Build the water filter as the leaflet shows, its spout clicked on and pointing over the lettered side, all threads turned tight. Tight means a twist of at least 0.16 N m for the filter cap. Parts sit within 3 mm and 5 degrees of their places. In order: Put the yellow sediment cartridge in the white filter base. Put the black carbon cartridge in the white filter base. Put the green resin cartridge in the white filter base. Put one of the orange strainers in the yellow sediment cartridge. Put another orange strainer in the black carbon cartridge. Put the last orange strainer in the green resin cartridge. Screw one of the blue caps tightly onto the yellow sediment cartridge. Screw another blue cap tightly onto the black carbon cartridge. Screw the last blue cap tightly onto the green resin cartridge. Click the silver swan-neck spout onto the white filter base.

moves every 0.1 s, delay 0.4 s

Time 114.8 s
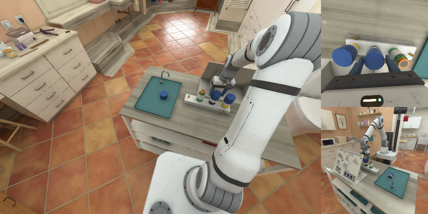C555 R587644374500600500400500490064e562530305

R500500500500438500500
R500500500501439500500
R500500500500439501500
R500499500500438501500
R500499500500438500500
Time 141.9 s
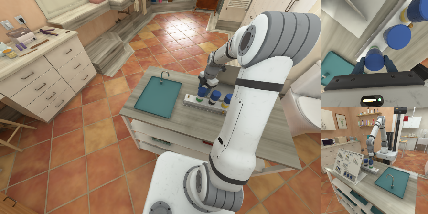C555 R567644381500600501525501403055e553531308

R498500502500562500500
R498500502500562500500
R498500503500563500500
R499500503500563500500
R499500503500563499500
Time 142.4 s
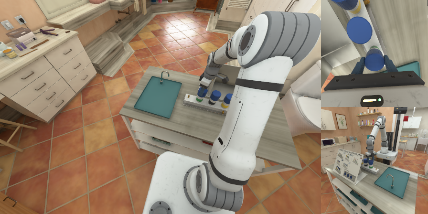C555 R567644380500600500424500435055e554531308

R499500503500562499500
R500500503500562499500
R500500503500563499500
R500500503500563499500
R501500502500563499500
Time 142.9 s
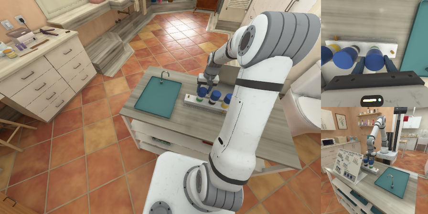C555 R567644380500600500409500540055e554531308

R501500502500562499500
R501500502500562499500
R501499501499563499500
R501499501499563499500
R501499501499562499500
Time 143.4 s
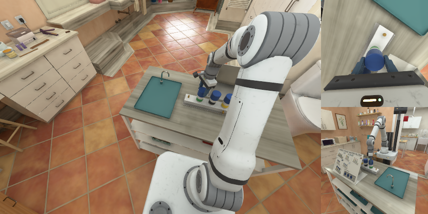C555 R567645380499600500496500600055e554531308

R500499501500560499500
R500499500500552500500
R500499500500541500500
R500499500500523500500
R499499500500508500500
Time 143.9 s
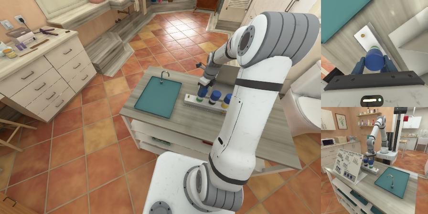C555 R567645381500600500588500547055e554531308

hold
hold
R499499500500500500510
R499499500500500500509
hold
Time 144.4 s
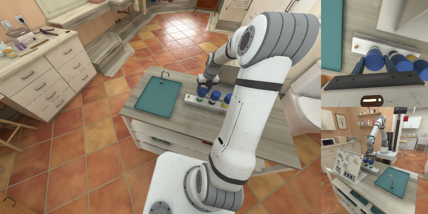C555 R567645381500600500600500500055e554531308

hold
R500500500500497500500
R501500500500485500500
R500500500500470500500
R500500499500455500500
R500500499500444500500
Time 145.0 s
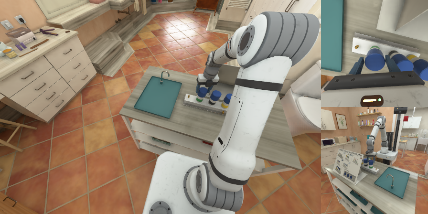C555 R567644381500600500600500500064e554531308

R500500500500440501500
R500500500500439501500
R500500500500438501500
R500500500500438500500
R500499500500439500500
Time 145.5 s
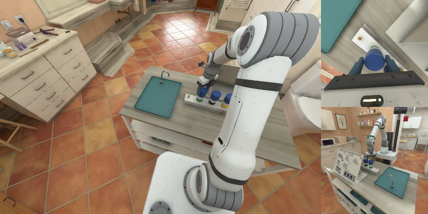C555 R567645381500600500575500566064e554531308

R500500500500439501500
R500500500500438501500
R500500500500438500500
R500499499500439500500
R500499499500439501500
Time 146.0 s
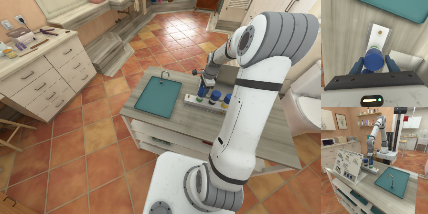C555 R567645381500600500474500596064e554531308

R500500500500438501500
R500500500500438500500
R500500500500439500500
R500500500500439500500
R500500500500438501500
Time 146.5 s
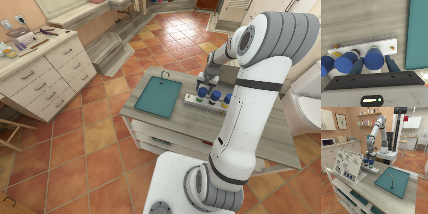C555 R567644381500600500402500519064e554531308

R500500500500438501500
R500499500500439500500
R500500500500439500500
R500500500500438500500
R500500500500438501500
